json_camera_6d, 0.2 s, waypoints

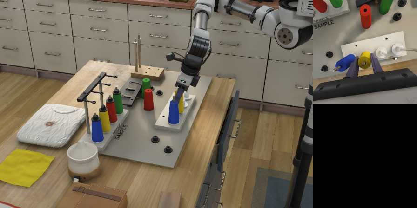R 81 -25 1564, -28 76 58, 31 -50 81, 32. Base. Camera 897, -1 -85 -52
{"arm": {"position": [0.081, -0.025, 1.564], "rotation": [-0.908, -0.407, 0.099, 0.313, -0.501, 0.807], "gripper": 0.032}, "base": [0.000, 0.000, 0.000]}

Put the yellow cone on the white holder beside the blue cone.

{"arm": {"position": [0.081, -0.017, 1.569], "rotation": [-0.908, -0.407, 0.099, 0.313, -0.501, 0.807], "gripper": 0.048}, "base": [0.000, 0.000, 0.000]}
